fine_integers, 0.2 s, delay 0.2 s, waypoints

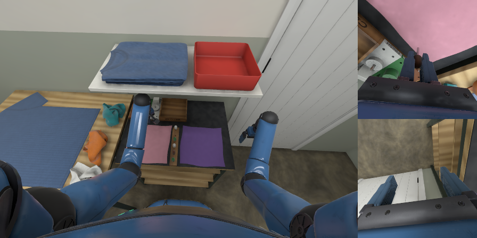R 516 -396 23, 0 0 -100, 0 100 0, 94. L 579 224 86, 15 13 -98, -67 74 0, 17. Head 3 54. Camera 103 4 794, 58 3 -81, 5 -100 0
51594,-39636,2283,1,-31414,-4,9400,57893,22395,8604,-10655,27550,1057,1707,511,9500

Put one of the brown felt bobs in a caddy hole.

51640,-39588,2272,178,-31410,-1,9400,60743,30049,8693,-13330,26449,1412,1233,534,9492
